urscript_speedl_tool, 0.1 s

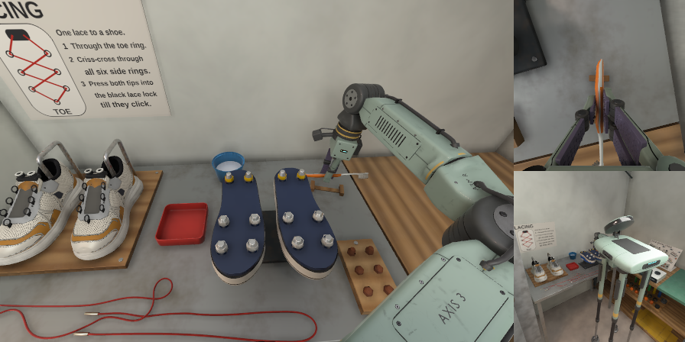R 216 458 526, -13 99 3, 21 0 98, 11. Base. Head 6 40. Camera 519, 0 64 77, 100 0 0

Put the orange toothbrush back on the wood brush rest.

speedl(in_tool([-0.014, 0.005, 0.079, -0.01, 0.00, 0.04]), a=5)
rq_move(255)
set_base([0.000, 0.000, 0.00])
set_head([0.00, 0.00])
